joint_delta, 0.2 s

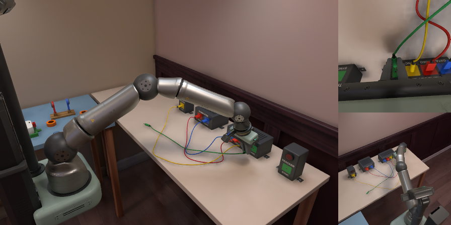R joints 11 55 -34 62 46 56 -50, 707 -311 52, 35 -1 -94, 2 100 0, 10. Torso joints 393. Camera -64 -844 698, 50 73 -46, 82 -57 -1

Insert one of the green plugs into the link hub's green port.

R499505498490499502511490
